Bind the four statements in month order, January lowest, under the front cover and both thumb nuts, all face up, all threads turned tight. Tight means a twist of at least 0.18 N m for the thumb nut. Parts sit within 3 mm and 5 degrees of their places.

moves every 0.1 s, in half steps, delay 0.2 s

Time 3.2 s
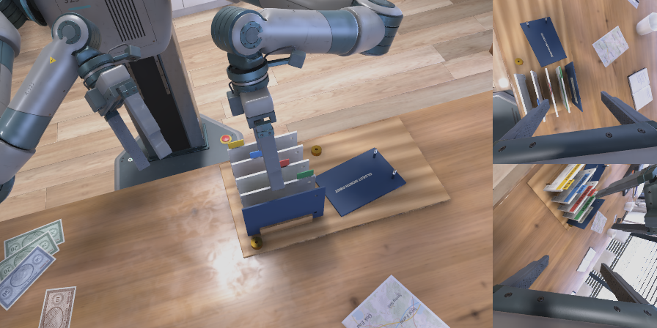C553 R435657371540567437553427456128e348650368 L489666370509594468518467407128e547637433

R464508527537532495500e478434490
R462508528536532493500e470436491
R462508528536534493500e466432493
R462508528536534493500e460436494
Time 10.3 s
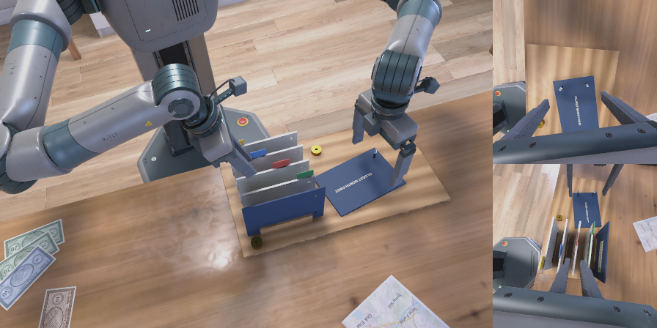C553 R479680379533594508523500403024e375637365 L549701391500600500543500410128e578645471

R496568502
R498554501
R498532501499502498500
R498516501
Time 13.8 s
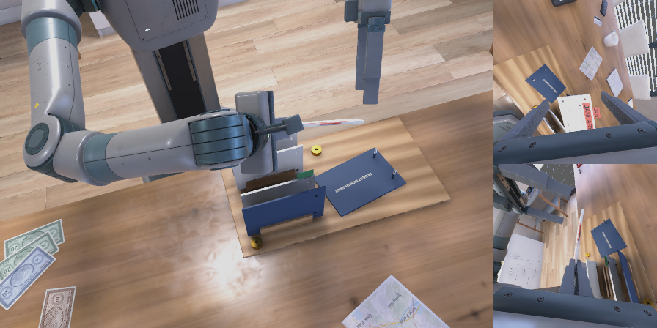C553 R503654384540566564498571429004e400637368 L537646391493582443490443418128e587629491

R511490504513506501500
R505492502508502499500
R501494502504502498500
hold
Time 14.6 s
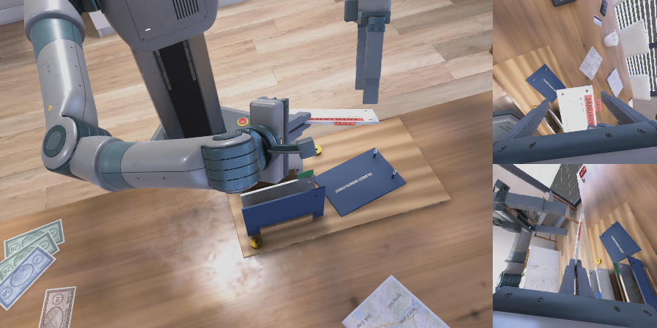C553 R509651385544554572493582443004e405640370 L537646391493582443490443418128e587629491

L495514489
L493530479
L491540471
L492540473
L493528479497500499500
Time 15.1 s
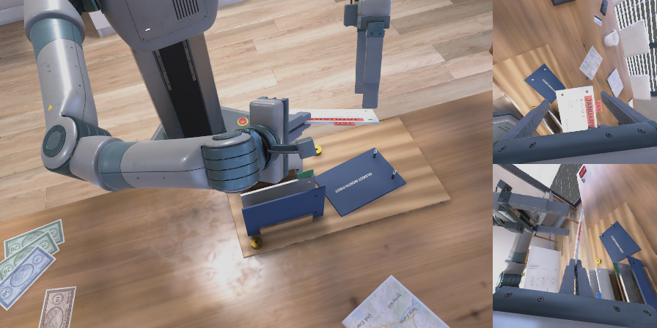C553 R509651385544554572493582443004e405640370 L537649390493582443490443418128e587630489

L497514488497500499500
L496508495
hold
L497500499
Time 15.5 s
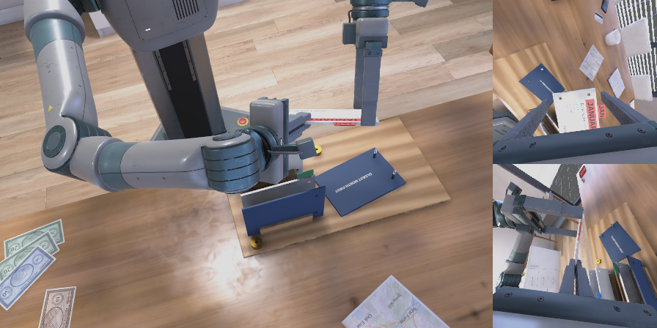C553 R509651385544554572493582443004e405640370 L536655386493582443490443419128e586633487

hold
L498496501500500500460
L498496501500500500460
L496496502500500500460
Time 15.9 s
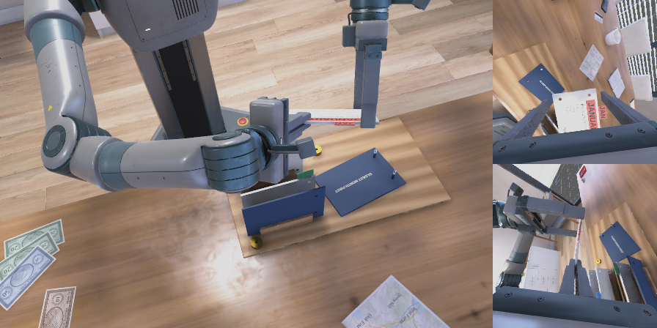C553 R509651385544554572493582443004e405640370 L536655385493582443490442419128e586634487

L496498502500500500490
R496498502500500500520 L496498502500500500490
L496498502500500500490
hold
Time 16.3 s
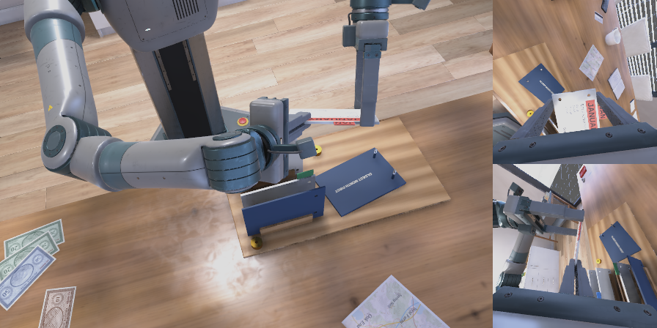C553 R509651385544554572493582443004e405640370 L536655385493582443490442419104e586633487

hold
R496496500 L498496501
R491488489
R480480476
R462470460493498499500
R447468456487496499500e477458488 L498498501
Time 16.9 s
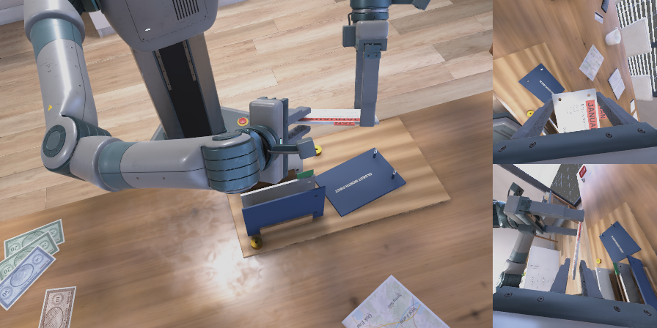C553 R509651384544554572493582443024e405640370 L536655385493582443490443419104e586633487

R439484477475492498500 L502506504504496500500
R441508504464488498500 L507516506509492500500e499500494
R445530529457484497500 L516534511519484503500
R447538539455484498500 L525552513526476504500
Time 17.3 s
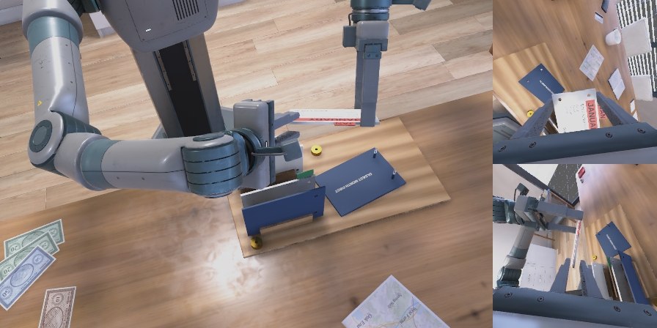C553 R502647378543558569494578438024e401635368 L537656385493582443490443418104e586634487

R449542542455484498500 L531562515531472506500
R449542542455484498500 L533568516535470504500
R449542542455484498500 L534568518535468504500
R451542542455484498500 L532570518535468504500
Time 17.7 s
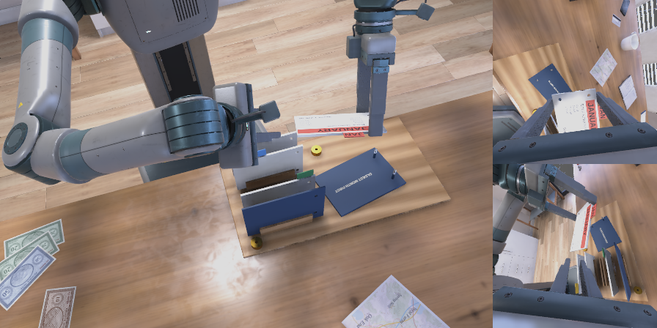C553 R493652383538574556501560420024e391634366 L541663387497589454501454411104e585634485

R451540542455484498500e456488495 L532568518536468506500
R451540542455484498500 L532568518536468506500
R451540542455484498500 L532568518536468506500
R452546541455484498500 L532572518535468504500
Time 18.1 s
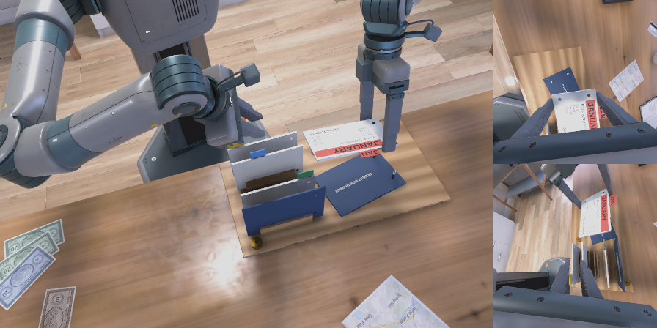C553 R485660390535586538510537408024e383633365 L547675389501596473519473406104e583636480

R455558537457486497500 L527580516530472504500
R460570533462486497500 L522588514525478502500
R471570524475490498500 L513582510516486502500
R482558514 L507564506
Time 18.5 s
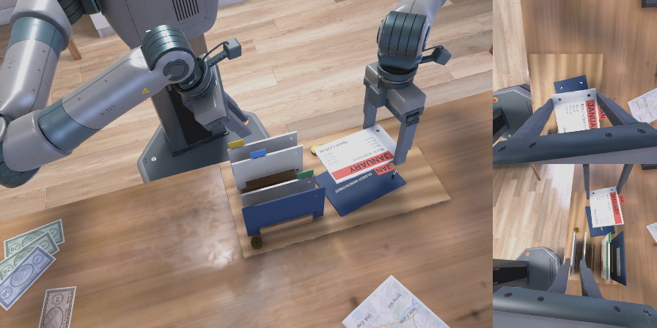C553 R478668396534593517518511402024e377632364 L552688392501600493537493407104e581639475

R492538508 L502538504
R495520504498500501500
hold
hold
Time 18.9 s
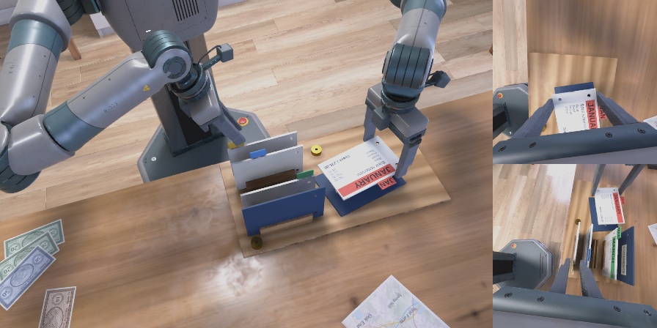C553 R474678399534594508523500403024e375636365 L554700393500600501543500410104e579644474

hold
hold
R498512501 L498502501
R498528501 L498508501
R498554501 L498514501499500498500
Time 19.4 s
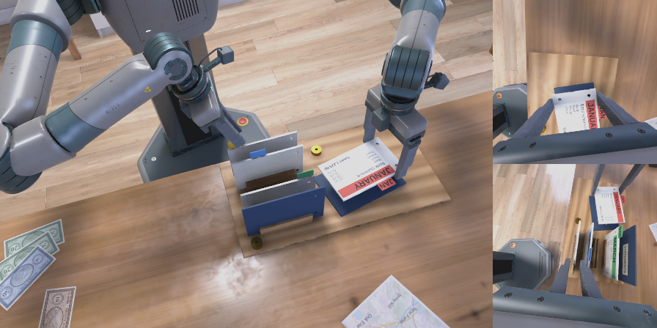C553 R474679399534594507522500403024e375637365 L554700393500600500543500410104e579645474

R500570500 L496518502
R499568503501500502500 L496520502
R499552503 L496522502
R499532503 L498520501
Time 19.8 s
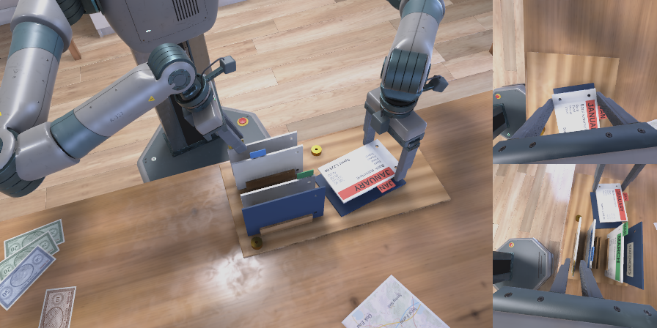C553 R474687399534594508523500403024e374642365 L554703393501600500543500410104e579646474

R498516501500500500476 L498516501
L498510501
L498506501
hold
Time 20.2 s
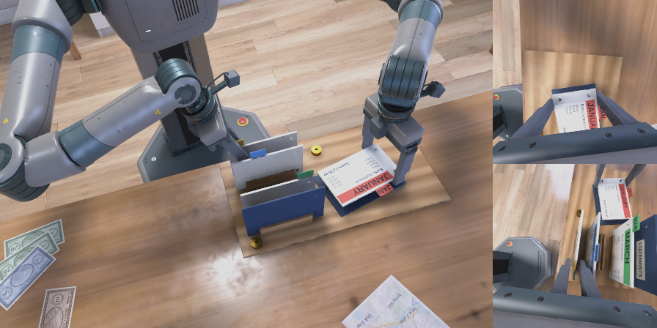C553 R474694400533594508523500403006e374646366 L554707393501600500543500410104e579647474

hold
hold
L498504501
L498510501
L498514501
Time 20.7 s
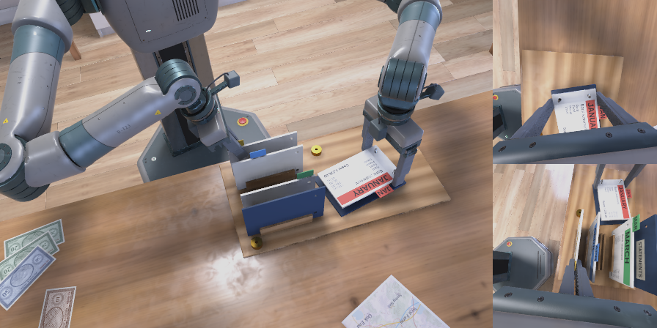C553 R475694399533594508523500403004e374646366 L554708393501600500543500410104e579648474

L498514501500500500514
L498510501
hold
hold
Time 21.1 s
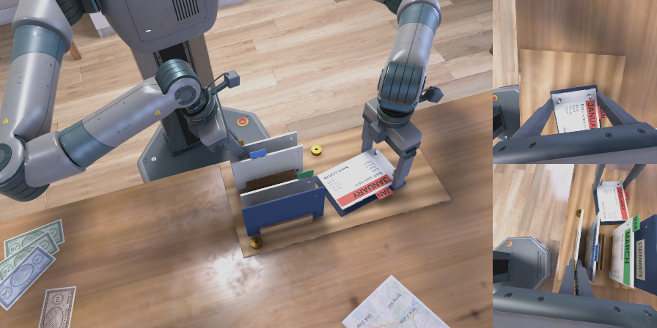C553 R475694399533594508523500403004e374646366 L554710393501600500543500410116e579649474

R498498501 L498496501
R498484501 L498480501
R498464501 L496460502500500500510
R500426500502500499500 L494424501495504498500
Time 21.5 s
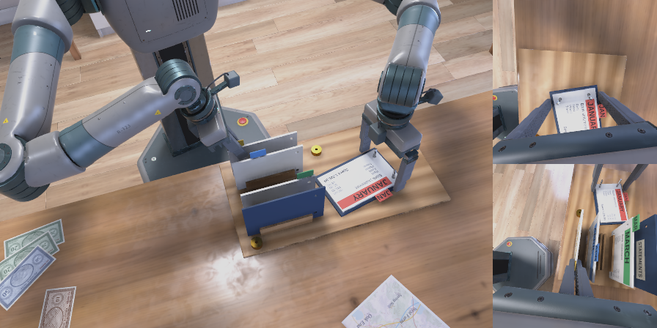C553 R474694399533594508523500403004e374646366 L554711393501600500543500410118e579649474

R503398501504502498500 L489396500488510499500
R515390495515506500500 L482378499479520496500e517448519
R531398491527510501500 L475376498472526495500e521446528
R545420484538512501500e529476500 L471382498467530495500e521454532
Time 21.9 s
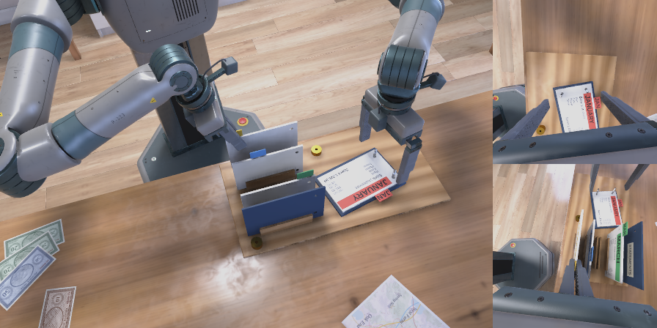C553 R475682399533594509522502402004e375641365 L553698393501600496540496408128e580645475

R550440480542514501500 L470388496465532496500
R553452476544514500500 L470390496465532496500
R554460478545516502500 L468392497464532494500
R554462478545516502500 L466392498464532494500
